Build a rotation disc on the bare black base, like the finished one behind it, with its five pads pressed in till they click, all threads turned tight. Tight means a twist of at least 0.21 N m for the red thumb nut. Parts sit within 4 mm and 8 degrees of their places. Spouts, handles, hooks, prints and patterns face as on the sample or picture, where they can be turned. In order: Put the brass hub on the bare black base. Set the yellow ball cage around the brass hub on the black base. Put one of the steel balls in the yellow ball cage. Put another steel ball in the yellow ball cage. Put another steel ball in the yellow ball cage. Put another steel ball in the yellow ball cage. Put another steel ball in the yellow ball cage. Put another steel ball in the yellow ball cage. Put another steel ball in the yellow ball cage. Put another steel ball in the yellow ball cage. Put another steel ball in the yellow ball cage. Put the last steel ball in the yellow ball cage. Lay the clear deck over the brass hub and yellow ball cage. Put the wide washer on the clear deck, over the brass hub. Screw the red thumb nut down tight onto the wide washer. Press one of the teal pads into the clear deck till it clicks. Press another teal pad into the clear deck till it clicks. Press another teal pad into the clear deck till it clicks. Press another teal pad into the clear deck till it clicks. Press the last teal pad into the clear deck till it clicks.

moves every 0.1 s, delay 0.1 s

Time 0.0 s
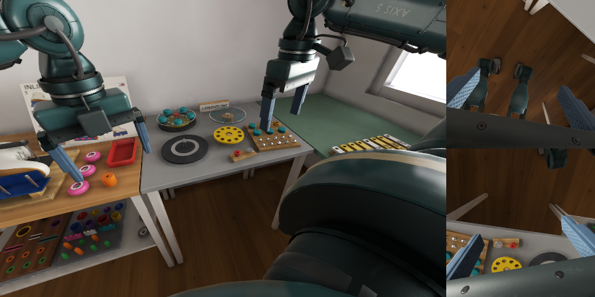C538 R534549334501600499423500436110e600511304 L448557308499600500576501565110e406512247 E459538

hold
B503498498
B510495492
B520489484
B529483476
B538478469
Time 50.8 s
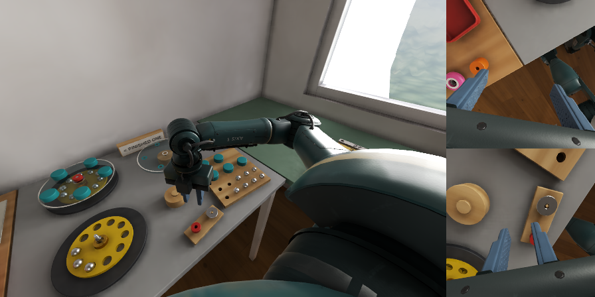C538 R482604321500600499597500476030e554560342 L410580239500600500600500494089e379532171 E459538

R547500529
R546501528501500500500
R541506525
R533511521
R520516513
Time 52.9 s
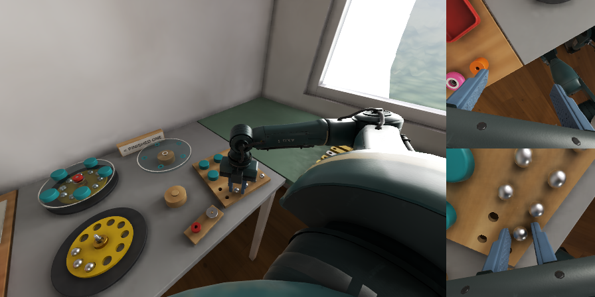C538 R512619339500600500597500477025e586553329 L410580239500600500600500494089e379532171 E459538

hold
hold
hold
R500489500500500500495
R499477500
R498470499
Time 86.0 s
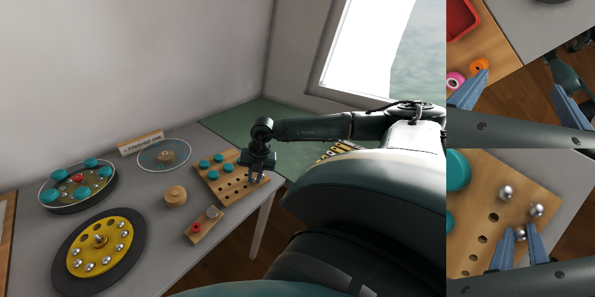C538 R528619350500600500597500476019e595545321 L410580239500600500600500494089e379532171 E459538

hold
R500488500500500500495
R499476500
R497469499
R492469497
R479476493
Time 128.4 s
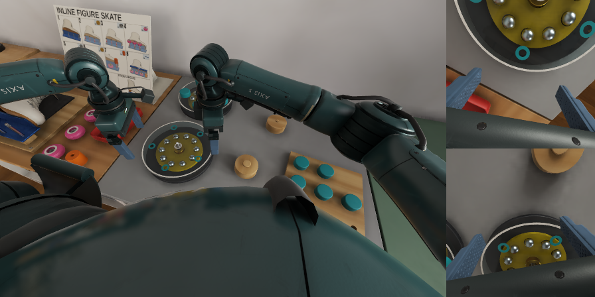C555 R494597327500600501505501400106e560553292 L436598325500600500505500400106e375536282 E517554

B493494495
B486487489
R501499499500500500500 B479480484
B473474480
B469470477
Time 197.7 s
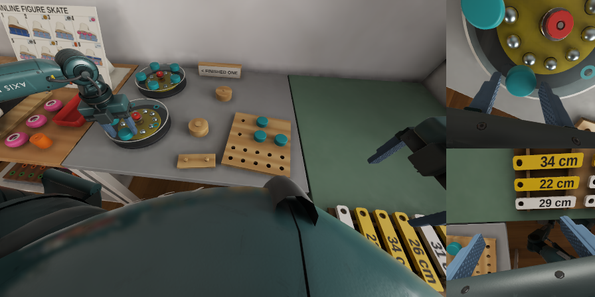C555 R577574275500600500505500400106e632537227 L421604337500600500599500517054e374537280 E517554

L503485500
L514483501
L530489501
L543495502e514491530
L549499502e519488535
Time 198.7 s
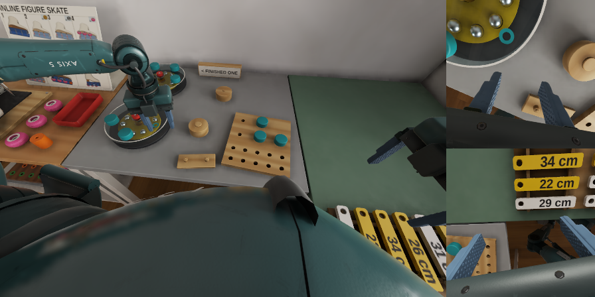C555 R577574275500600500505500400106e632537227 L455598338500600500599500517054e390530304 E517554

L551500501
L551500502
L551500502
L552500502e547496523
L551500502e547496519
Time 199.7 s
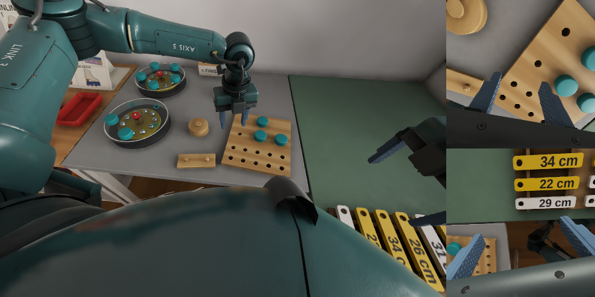C555 R577574275500600500505500400106e632537227 L511597339500600500599500517054e439527329 E517554

L545503502
L535508501
L520512501
L508511501500499499500
L502506501
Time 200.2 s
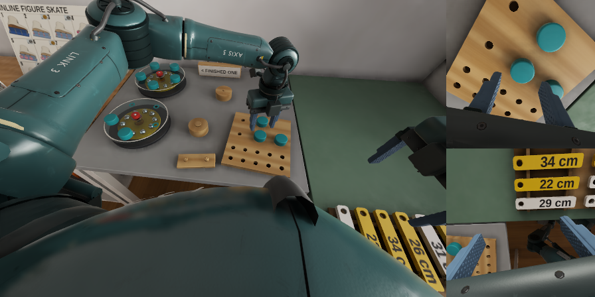C555 R577574275500600500505500400106e632537227 L532600339500600500599500517054e459531328 E517554

L500502500500500500500
hold
hold
L499508500
L498516499
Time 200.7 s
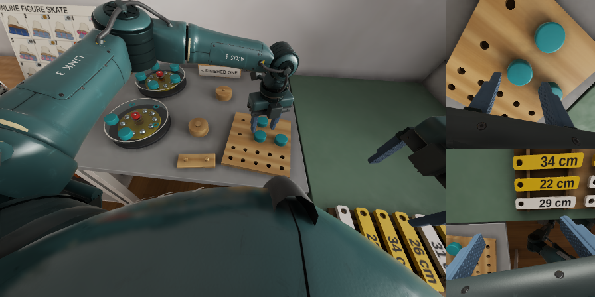C555 R577574275500600500505500400106e632537227 L533602340500600500598500518054e460532328 E517554

L499519499
L500517500
L500512500
L500507500
L500503500
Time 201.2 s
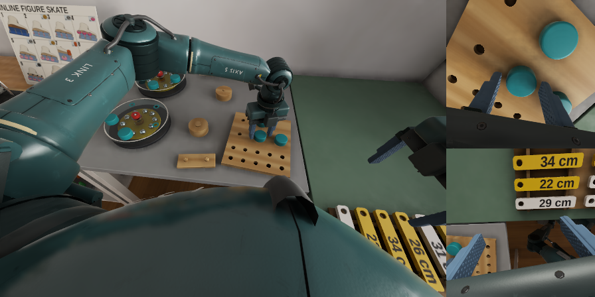C555 R577574275500600500505500400106e632537227 L532610339500600500598500518054e460537328 E517554

hold
hold
L500500500500500500460
L500500500500500500460
L500500500500500500460
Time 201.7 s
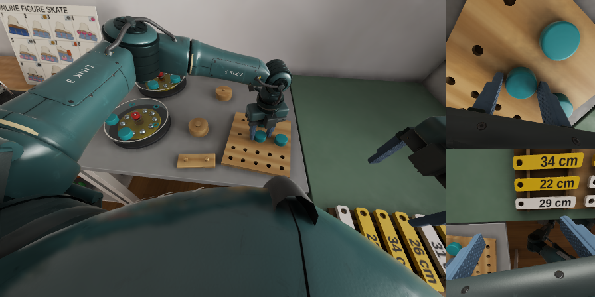C555 R577574275500600500505500400106e632537227 L532611339500600500598500518044e460537328 E517554

L500500500500500500460
hold
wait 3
L500488500
L500476500
L499469501e497480500
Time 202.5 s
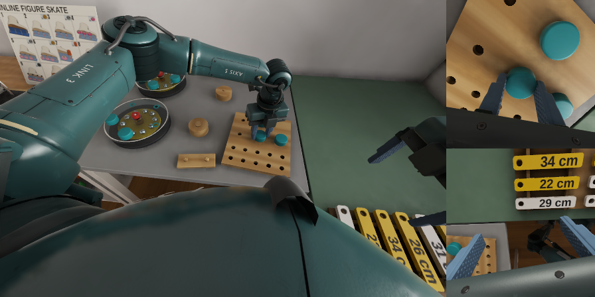C555 R577574275500600500505500400106e632537227 L532610339500600500598500518039e460536328 E517554

L495469501
L484473503
L471481504
L458490507
L450497508
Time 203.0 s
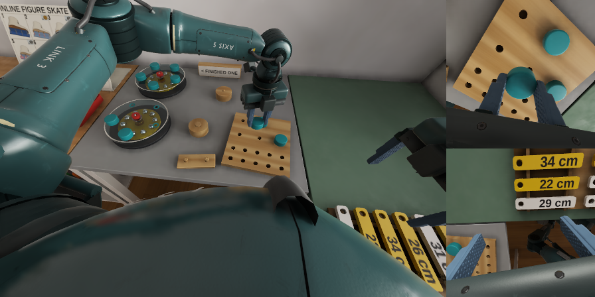C555 R577574275500600500505500400106e632537227 L527596340500600500598500518039e452528329 E517554

L446500509
L446500508
L447500508
L447500509e456498486
L446500509
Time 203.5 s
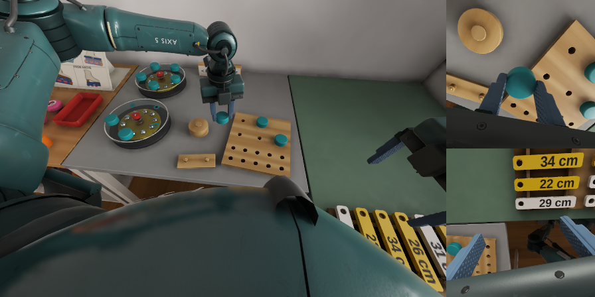C555 R577574275500600500505500400106e632537227 L497595345501600500598499518039e425527326 E517554

L446500508
L446500508
L447500509
L447500509
L447500508500501501500e469503475
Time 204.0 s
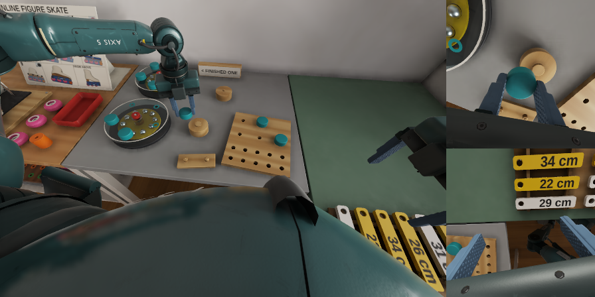C555 R577574275500600500505500400106e632537227 L468594350501600500598499518039e402528315 E517554

L449501508e472502475
L454504508
L468510505
L483513502
L494509501
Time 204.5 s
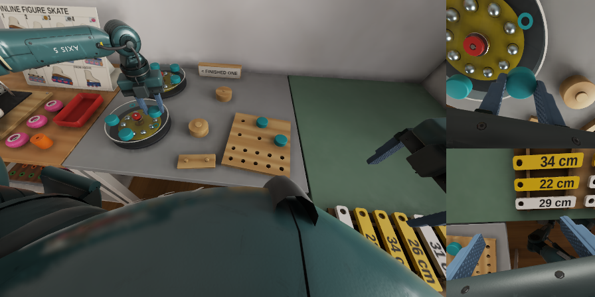C555 R577574275500600500505500400106e632537227 L444596354500600499599500517039e389532304 E517554

hold
hold
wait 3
L501499500
hold
hold
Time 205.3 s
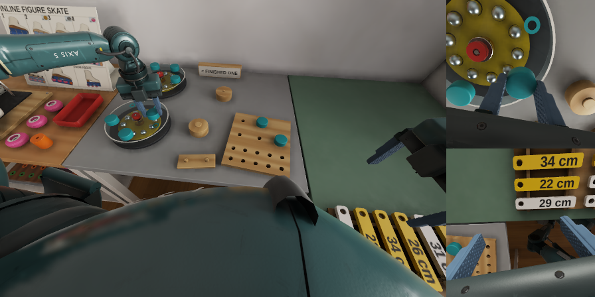C555 R577574275500600500505500400106e632537227 L441599355500600500599500517039e388532303 E517554

hold
L502503492
L503507484
L502508486
L501508492
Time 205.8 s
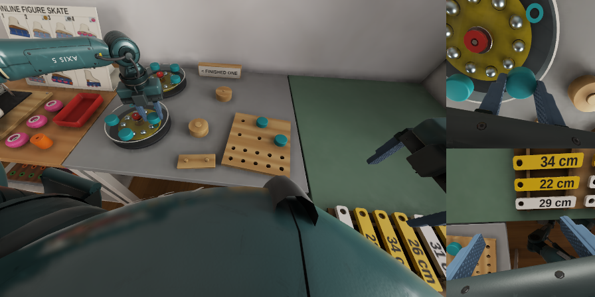C555 R577574275500600500505500400106e632537227 L442601351500600500599500517039e387533302 E517554

L500507496
L500506498
L500506500
L500505501
hold
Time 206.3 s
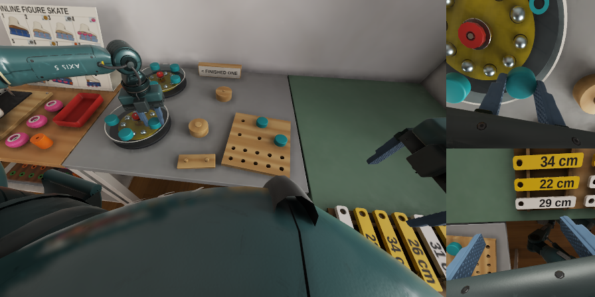C555 R577574275500600500505500400106e632537227 L442605349500600499599500517039e387534301 E517554

L500501500
hold
hold
L500505500
L500509500
L500513500
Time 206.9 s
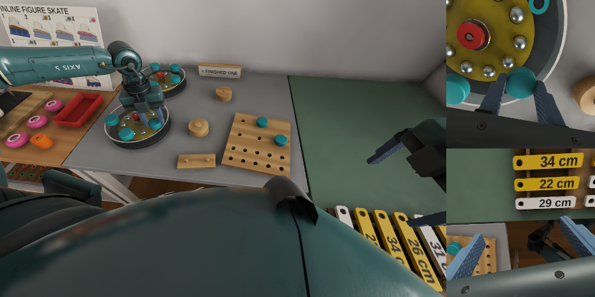C555 R577574275500600500505500400106e632537227 L443605350500600500599500517039e387534302 E517554

L499517499
L498519498
L498521498
hold
L498519498
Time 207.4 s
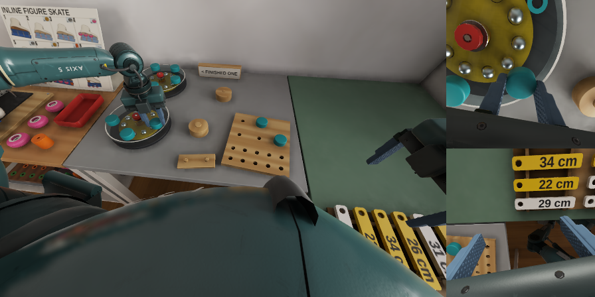C554 R577575276500600500505500400106e632537228 L443606351500600501599500517039e387535303 E517554

L498514498
L498508498
L498503498
L499498498
hold
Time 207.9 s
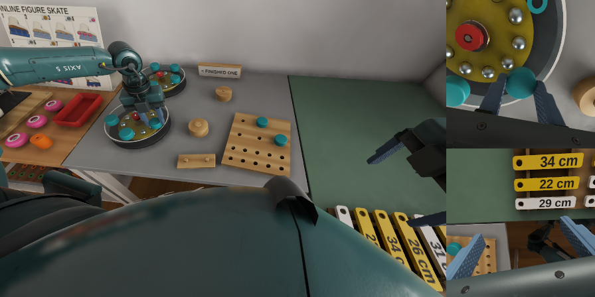C555 R577574275500600500505500400106e632537227 L443605350500600500599500517039e387534302 E517554

L500498499
hold
hold
hold
L500498500500499501515
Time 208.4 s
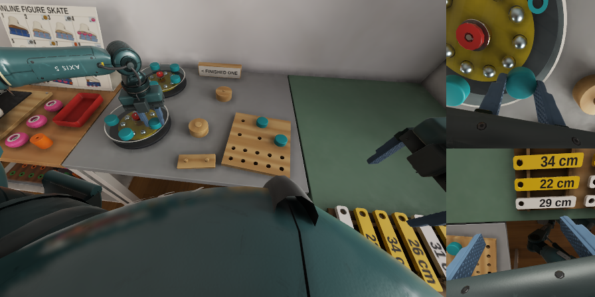C555 R577574275500600500505500400106e632537227 L443605349501600500599499517039e386534301 E517554

hold
hold
hold
hold
hold
L501495500
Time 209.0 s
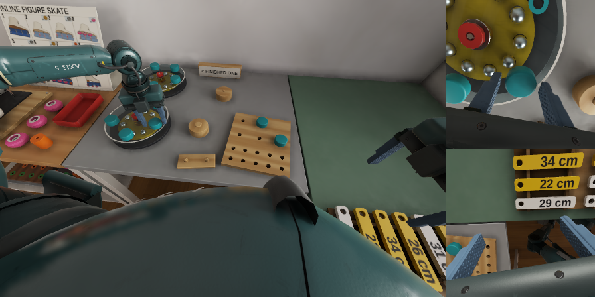C555 R577574275500600500505500400106e632537227 L443604349500600500598500517054e387534301 E517554

L504485500
L515482502e508490508
L532489503e519489520
L546495505
L552499505
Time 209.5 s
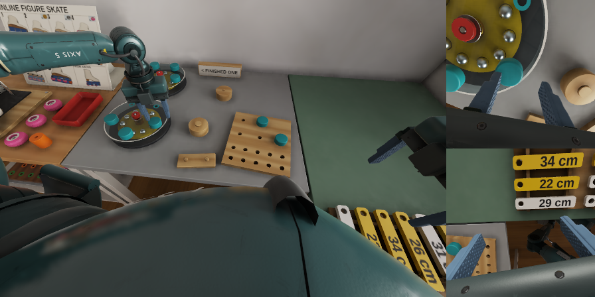C555 R577573275500600500505500400106e632537227 L450598350500600500598500517054e390530305 E517554

L553501504
L555500504
L555500504
L554500505
L554501505e546499519
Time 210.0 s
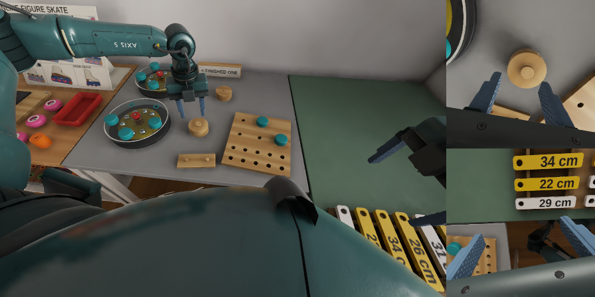C555 R577574275500600500505500400106e632537227 L479597352499600500598501517054e412529321 E517554

L554501505e549498516
L553500505
L553500505
L553500505
L553500505
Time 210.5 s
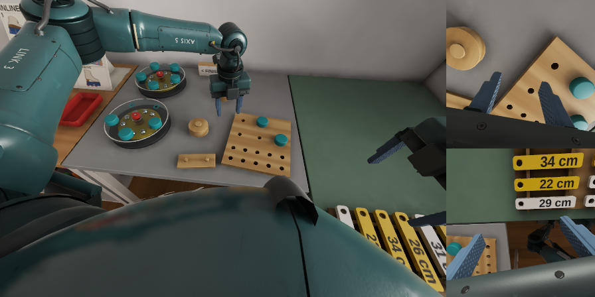C555 R577574275500600500505500400106e632537227 L508598354499600500598501518054e439529329 E517554

L552501505
L548504504
L538508503
L522513502
L508512502
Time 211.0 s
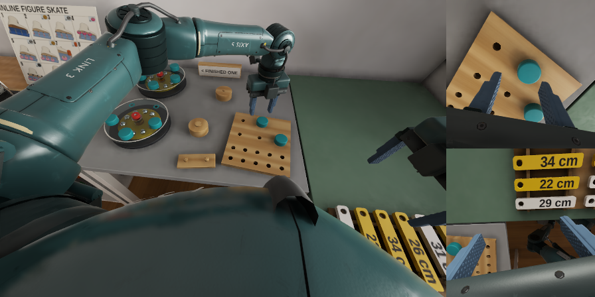C555 R577574275500600500505500400106e632537227 L534600356499600499598501517054e466534327 E517554

L502507501
hold
hold
hold
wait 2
L499500501
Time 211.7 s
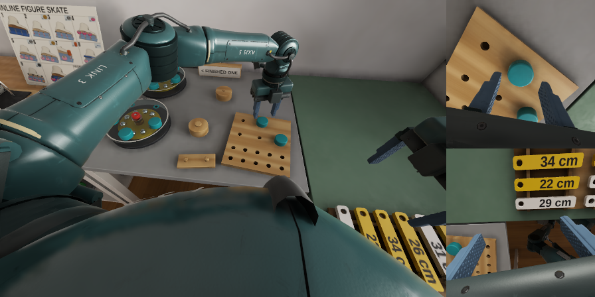C555 R577574275500600500505500400106e632537227 L537603356500600500598500517054e469536326 E517554

hold
hold
hold
L500507499
L500514498
L501517498
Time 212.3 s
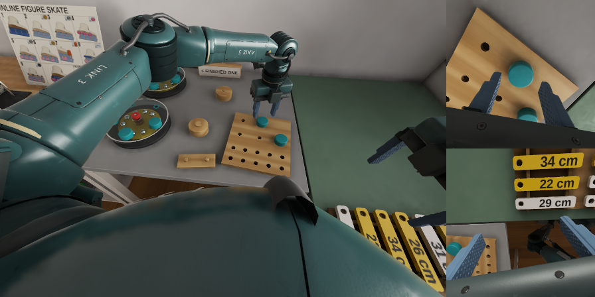C555 R577574275500600500505500400106e632537227 L537604357500600500598500517054e469536326 E517554

L501515499
L500511500
L500507500
hold
hold
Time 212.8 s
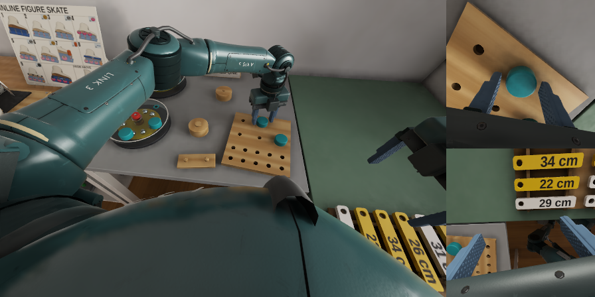C555 R577574275500600500505500400106e632537227 L537610356500600500598500517054e470540326 E517554

L500500500501500500460
L500500500501500500460
L500500500500500500460
L500500500500500500460
hold
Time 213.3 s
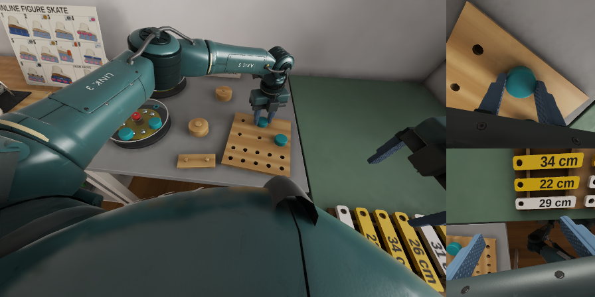C555 R577574275500600500505500400106e632537227 L537611356500600501598500517039e470540326 E517554

hold
hold
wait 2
L500488500
L500476500
L499469500
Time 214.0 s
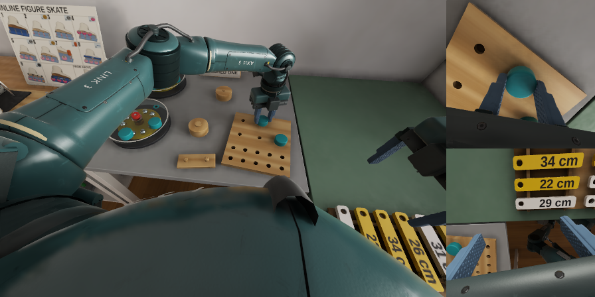C555 R577574275500600500505500400106e632537227 L537607356500600501598500517039e469539326 E517554

L495470501
L483474504
L471481507
L459490509499500500500e463490506
L451497510e455492504
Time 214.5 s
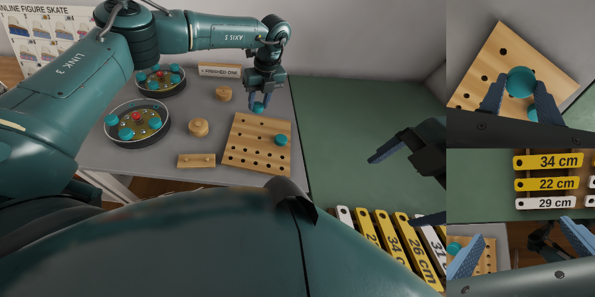C555 R577574275500600500505500400106e632537227 L528594358500600501598500517039e461531328 E517554

L448500511
L447500511
L448500511
L448500511
L447500511
